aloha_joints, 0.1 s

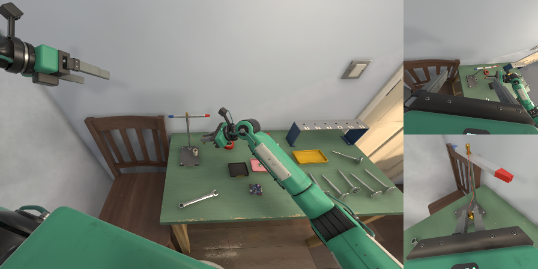R joints 48 7 -53 85 -111 60 -31, 610 171 150, 9 81 -58, 99 -11 1, 14. L joints 3 70 46 129 -91 90 35, 444 455 463, 76 -23 -61, -6 -96 28, 110. Torso joints 646. Camera 132 28 660, 68 22 -70, 31 -95 0
[0.051, 1.225, 0.809, 2.255, -1.581, 1.572, 0.611, 1.00, 0.838, 0.126, -0.927, 1.486, -1.937, 1.046, -0.550, 0.13, 0.646]

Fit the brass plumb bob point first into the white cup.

[0.051, 1.226, 0.808, 2.256, -1.581, 1.571, 0.613, 1.00, 0.827, 0.075, -0.958, 1.437, -1.995, 0.999, -0.521, 0.00, 0.646]
